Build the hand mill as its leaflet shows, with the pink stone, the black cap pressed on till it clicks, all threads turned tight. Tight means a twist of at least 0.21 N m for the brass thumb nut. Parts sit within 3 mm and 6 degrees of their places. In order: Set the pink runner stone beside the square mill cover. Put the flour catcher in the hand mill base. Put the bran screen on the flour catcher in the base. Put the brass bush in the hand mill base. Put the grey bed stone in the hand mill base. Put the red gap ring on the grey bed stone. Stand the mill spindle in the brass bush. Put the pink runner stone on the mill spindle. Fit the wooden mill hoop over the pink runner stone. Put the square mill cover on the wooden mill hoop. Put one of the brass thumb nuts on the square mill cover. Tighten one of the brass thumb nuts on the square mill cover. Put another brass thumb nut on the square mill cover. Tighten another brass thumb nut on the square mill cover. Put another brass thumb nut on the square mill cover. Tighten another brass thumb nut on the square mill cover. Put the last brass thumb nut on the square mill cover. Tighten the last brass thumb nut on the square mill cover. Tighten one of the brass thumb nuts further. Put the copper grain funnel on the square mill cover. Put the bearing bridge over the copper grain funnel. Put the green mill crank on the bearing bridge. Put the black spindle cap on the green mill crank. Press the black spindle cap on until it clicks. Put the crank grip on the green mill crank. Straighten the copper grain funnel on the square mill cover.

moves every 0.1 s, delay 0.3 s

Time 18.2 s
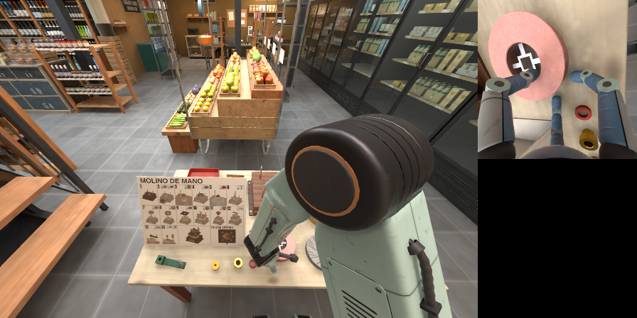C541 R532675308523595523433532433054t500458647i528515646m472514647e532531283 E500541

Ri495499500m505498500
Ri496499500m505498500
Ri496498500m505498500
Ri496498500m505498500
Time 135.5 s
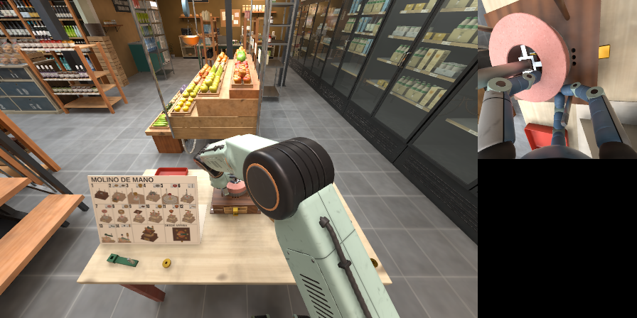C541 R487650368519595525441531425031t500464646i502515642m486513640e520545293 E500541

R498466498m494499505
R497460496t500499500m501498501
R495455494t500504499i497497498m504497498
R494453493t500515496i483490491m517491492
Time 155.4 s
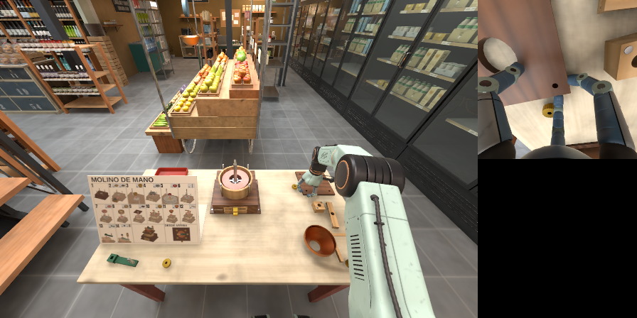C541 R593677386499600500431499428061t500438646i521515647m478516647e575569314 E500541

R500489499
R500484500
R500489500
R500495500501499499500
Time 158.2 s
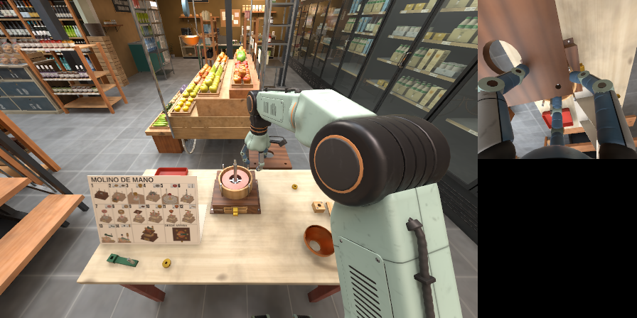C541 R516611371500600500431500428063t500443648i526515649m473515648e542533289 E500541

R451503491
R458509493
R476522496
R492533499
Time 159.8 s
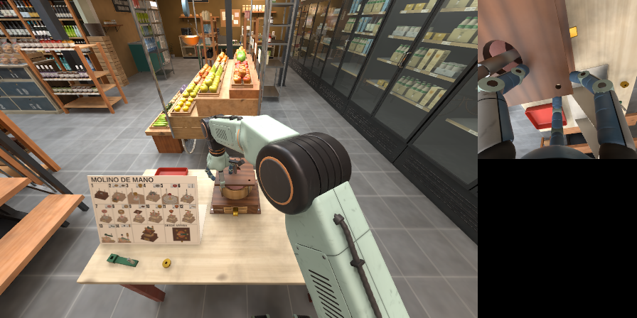C541 R482630364500600499431499428063t500443648i526515649m473515648e525543293 E500541

R501510499
R501508500
hold
hold
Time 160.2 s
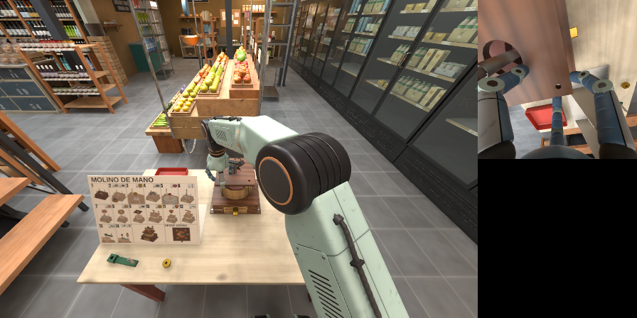C541 R482632364501600499431500427063t500443648i526515649m473515648e525543293 E500541

hold
R500501500
R500503500
R500504500
R500503500
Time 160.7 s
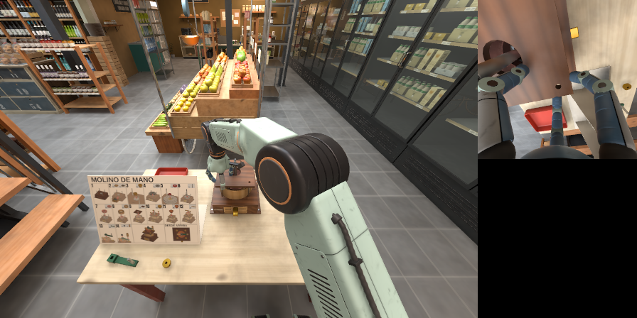C541 R482633364501600499431500428063t500443648i526515649m473515648e525544294 E500541

hold
hold
hold
R500506500
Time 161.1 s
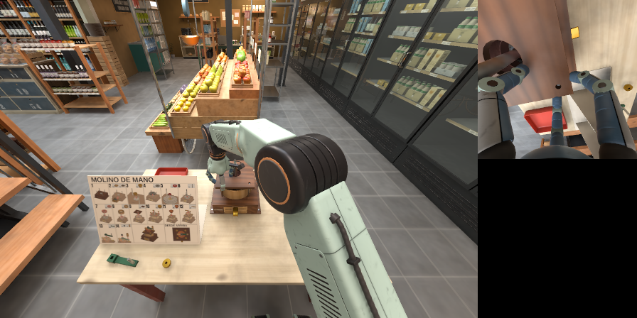C541 R482635364501600499431500428063t500443648i526515649m473515648e525544294 E500541

R500512500
R499512500
R498509499
R498505499
hold
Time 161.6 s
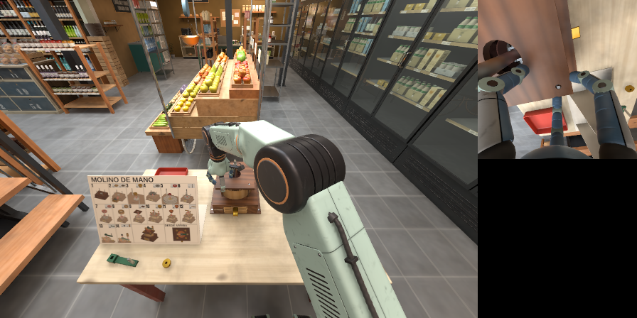C541 R482638364501600499431500427063t500443648i526515649m473515648e525545295 E500541

hold
Rt500486498i506503500m494503500
Rt500480497i508505500m491505500
Rt500476495i511507500m489507500
R500500500499500500500t500489497i505504499m495504499
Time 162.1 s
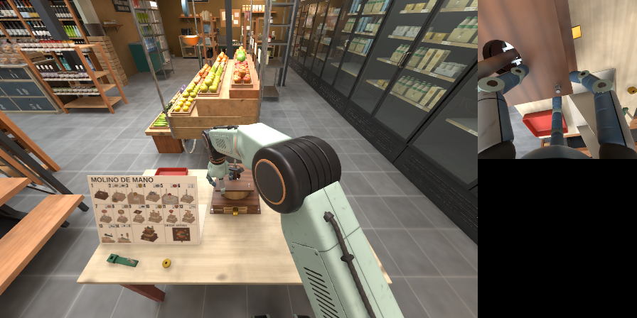C541 R482640364501600499431500428063t500443648i526514649m473515648e524546295 E500541

Rt500507501i499500499m501500499
R501501501t500519502i496498499m505497499
Rt500524503i496498500
Rt500511501i497499499
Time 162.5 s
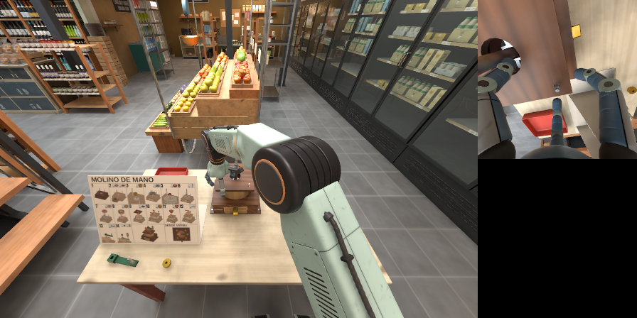C541 R481640364501600499431500428089t500423645i535520649m464520648e524546295 E500541

Rt500501500
Rt500493499
Rt500488499
Rt500486499
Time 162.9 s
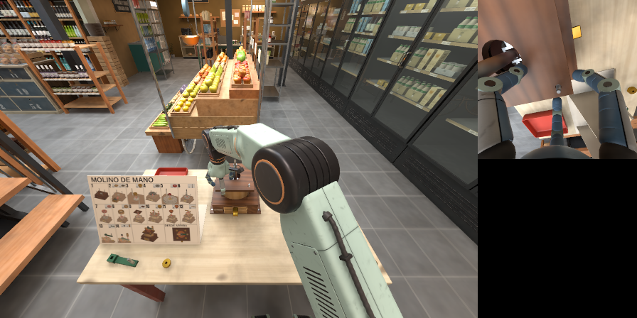C541 R482641364501600499431500428071t500441647i531518648m469518647e524547296 E500541

R500498500t500508500i498499499m503499499
R499487498t500521500
R496475496
R494462494t500514500
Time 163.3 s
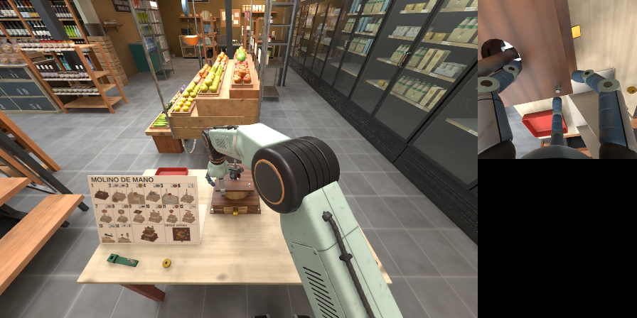C541 R481641364501600499431500428077t500430646i530518647m469517647e524547296 E500541

R494453493t500512500
R496449494t500512500
R495448494t500512500
R489456485500499500500t500503499i495497499m505497499
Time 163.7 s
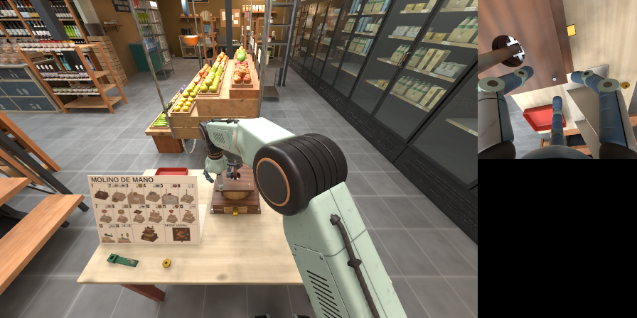C541 R480630363501600499431500428061t500451646i528517646m472517646e524543293 E500541

R480466474500497500500t500512496i482489493m518489493
R473481463500496500500t500505499i495497499m505497499
R469495458499496500500t500514497i488493495m512493495
R468506457499495500500t500498503i511506504m489506504
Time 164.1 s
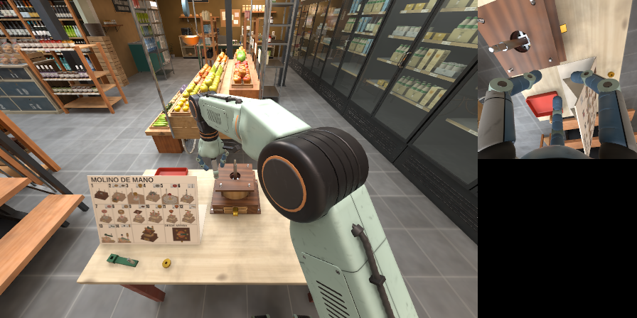C541 R477609358501600499431500427051t500464646i528516646m473516646e525537287 E500541

R468512458500494500500t500496502
R469518460500494501500
R471523461500494501500i505503501
R474529465499495501500
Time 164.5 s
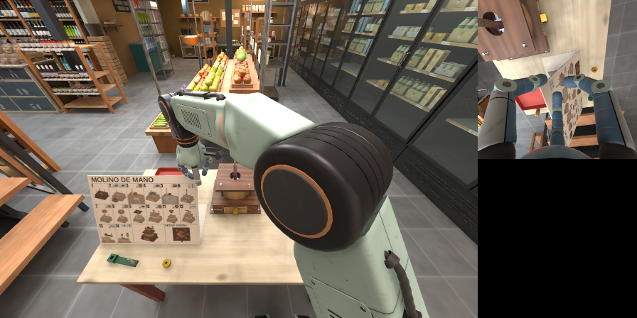C541 R464605341501600499436500423027t500474644i517510643m483510643e523531278 E500541

R476535468499496500500m499501500
R477539471500496500500
R478542471500496501500
R479543472500497501500
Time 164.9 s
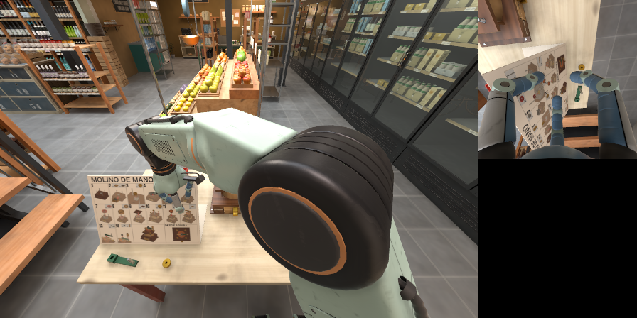C541 R452615324500600500443500418048t500467646i528516647m472516647e519530273 E500541

R481542474500497501500
R481544475500497501500
R482545476500498500500
R485545481500498500500
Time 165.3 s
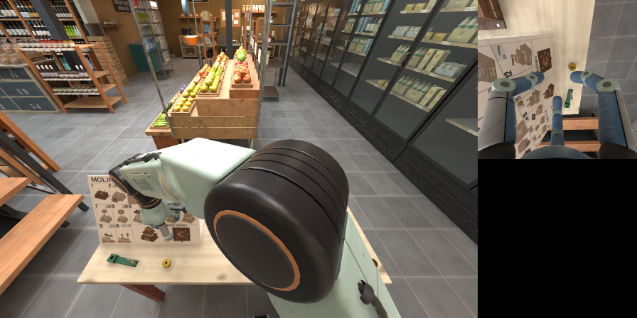C541 R443633311501600500448500415049t500467646i528516647m472516647e511534271 E500541

R489543486
R493535491
R497524495500500501500
R499513498
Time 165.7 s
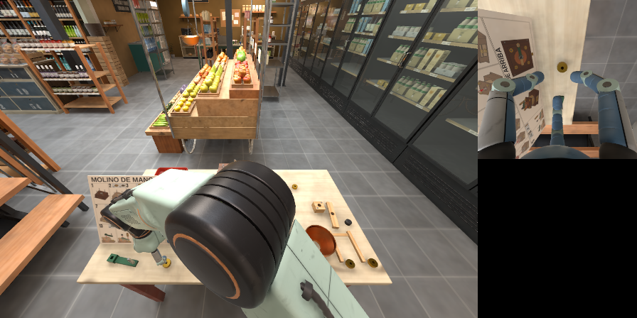C541 R435653301501600500451500413049t500467646i528516647m472516647e501541271 E500541

hold
hold
hold
hold
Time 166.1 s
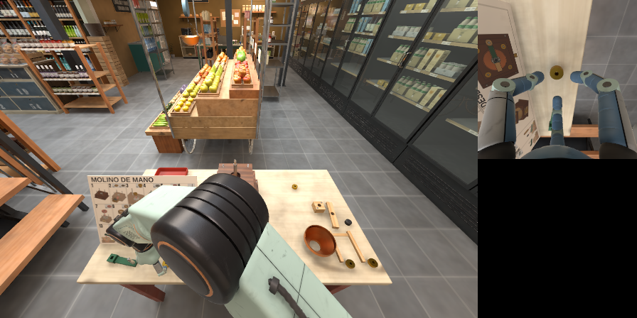C541 R433664298500600500451500413049t500467646i528516647m472516647e496547272 E500541

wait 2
R500508500t500505500i496498500m505497500
R501516500
R501520501t500505500i496498500
R500521501t500504499i495497498m505497498
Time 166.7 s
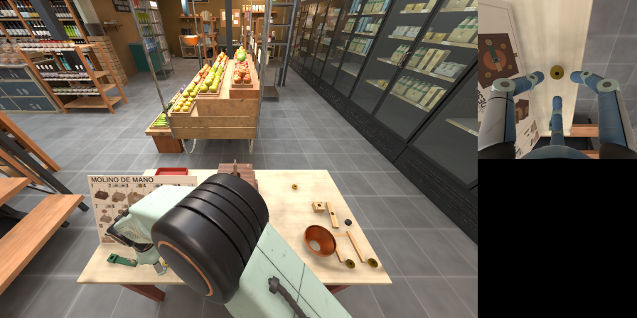C541 R433664298500600500451500413049t500467646i528516647m472516647e496546272 E500541

R500517500t500511496i486492494m514492494
R500512500t500500501i499500500m500500501
R500506500t500497501i503502502m497502502
Rt500494502i507504503m493504503
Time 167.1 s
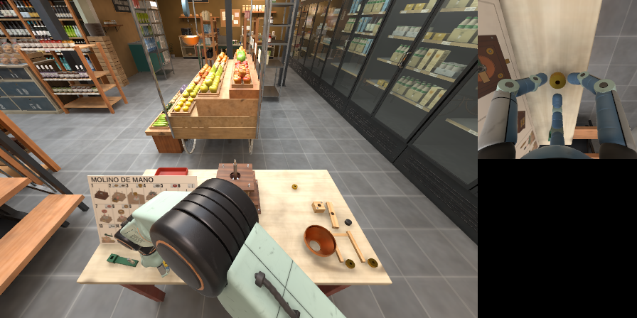C541 R434673298500600500451500413036t500474646i523513646m478513646e494551274 E500541

Ri504502502
Ri501501500
Rt500505500i496498500m505497500
Rm505497500
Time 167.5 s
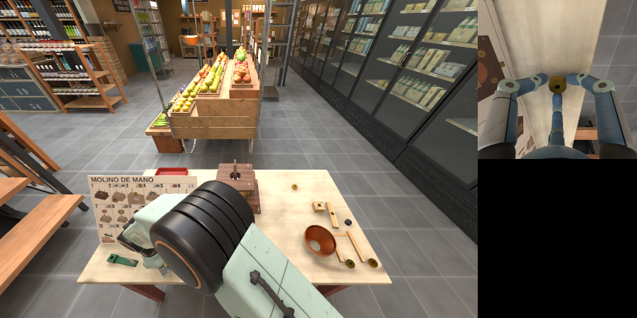C541 R434675298500600500451500413037t500473646i523513646m477513647e493553275 E500541

Rt500505500m505497500
Rt500505500i496497500m505497500
Rt500505500i496498500
Rt500500501i496498500m501499499
Rt500511494i486492492m516491491
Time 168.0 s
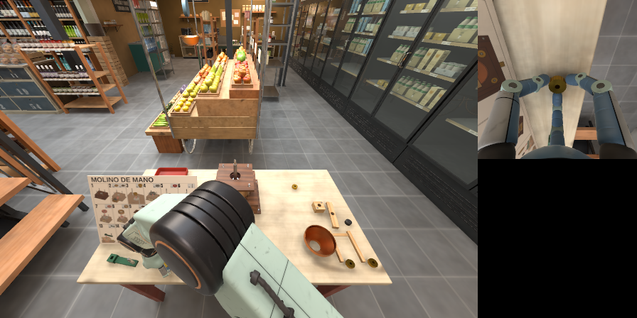C541 R434675298500600500451500413029t500478646i520512646m481511647e493553275 E500541

Rt500522488i474485483m528484481
Rt500519490i478487486m524486485
Rt500515492i482490489m522488487
Rt500516492i481490488m522487486
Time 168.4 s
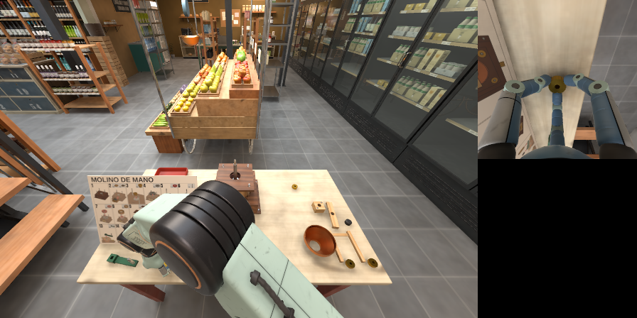C541 R434675298500600500451500413023t500480646i517510646m483510646e493553275 E500541

Ri480490488
Ri479489487m523486485
R500497500t500517491i478489487m524485484
R501487501
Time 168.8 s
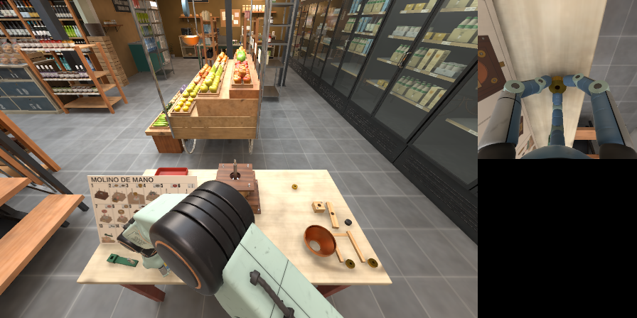C541 R434676298500600500451500413022t500481646i517509645m483510646e493553275 E500541

R503474503500499500500
R508462510500498500500
R513455517500498500500t500520489i475487484m528484481
R517453522500497500500t500523487i472485481m531482478
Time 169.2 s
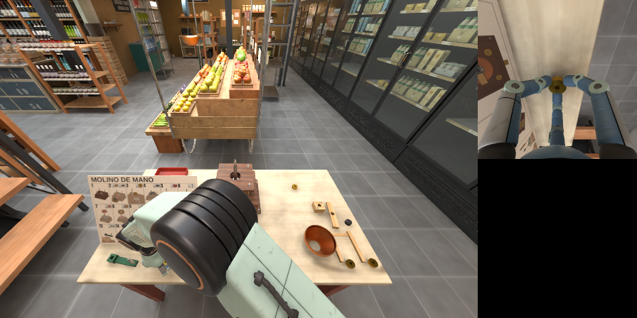C541 R434672298500600500452500412022t500481646i517510645m483510646e494551274 E500541

R519455524500496500500t500525485i470483478m533480474
R519455525500495500500
R519456525500494499500
R520455526500494499500i469484478
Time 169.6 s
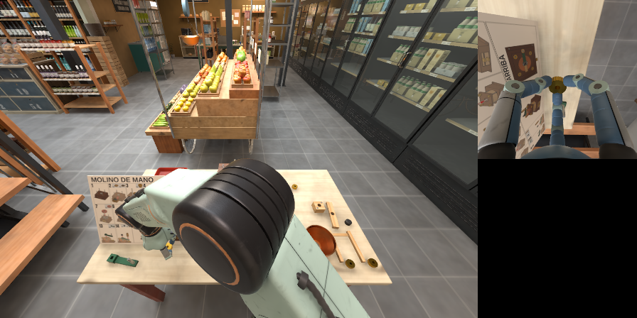C541 R440652306499600500455500411022t500482645i516510645m483510646e503541274 E500541

R520455526500493500500t500525485i469484477m534479473
R520456526500493500500
R520457526500493499500
R520457527500493499500
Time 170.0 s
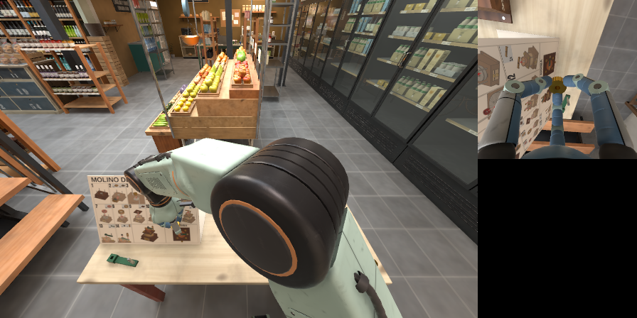C541 R448633318499600500463500407022t500482645i516509645m483510646e513534274 E500541

R522460529500492500500i469483477
R526469534500490500500m535479472
R530479539500489500500
R531491542500489500500
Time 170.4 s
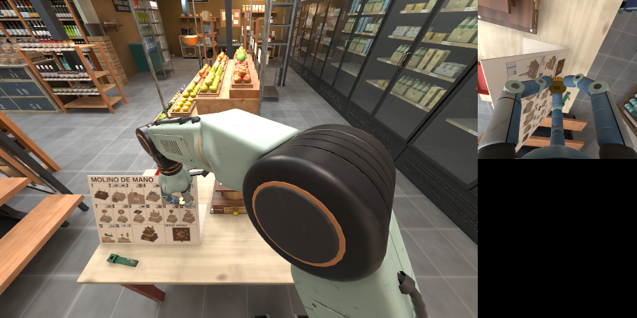C541 R457614330499600500474500403022t500482645i516510645m483510646e520530274 E500541

R532499543500490500500
R532507542500491500500
R529516539501492500500
R523529530501494499500
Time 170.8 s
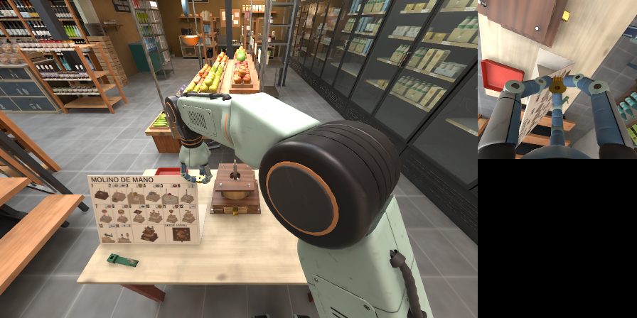C541 R469606347499600499490499400021t500482645i516509645m483510646e525531279 E500541

R514538519501497499500
R507535510501499500500
R504527505
R502514502
